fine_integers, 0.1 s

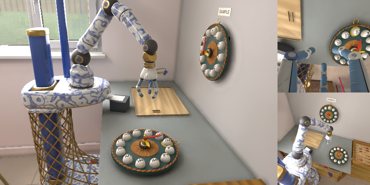R 434 -234 221, 1 -1 -100, -36 -93 0, 54, tips 0 -35 147, 30 18 147, -30 18 147. Base. Camera 258 -1267 660, 11 92 -38, 99 -11 3
43405,-23355,22106,30822,-5778,134,5380,0,-3493,14662,3039,1756,14666,-2994,1751,14665,0,0,0

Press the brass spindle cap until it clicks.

43506,-22653,22284,30867,-5776,92,5397,0,-3478,14700,3069,1758,14659,-3023,1788,14699,5,1,2
